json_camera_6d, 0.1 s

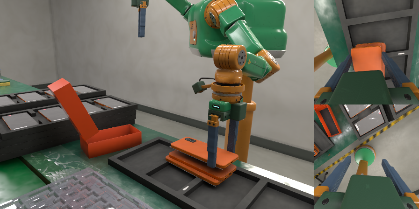R -61 -273 914, -6 97 24, -15 -25 96, 80. L 153 120 558, 0 97 26, -72 18 -68, 75. Camera 331, 1 -96 -27
{"right": {"position": [-0.061, -0.273, 0.914], "rotation": [-0.987, -0.017, -0.157, -0.148, -0.250, 0.957], "gripper": 0.080}, "left": {"position": [0.153, 0.120, 0.558], "rotation": [0.699, 0.188, -0.690, -0.716, 0.177, -0.676], "gripper": 0.075}}

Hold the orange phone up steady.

{"right": {"position": [-0.065, -0.248, 0.914], "rotation": [-0.954, -0.053, -0.296, -0.279, -0.210, 0.937], "gripper": 0.080}, "left": {"position": [0.129, 0.098, 0.572], "rotation": [0.634, 0.211, -0.744, -0.774, 0.158, -0.614], "gripper": 0.064}}
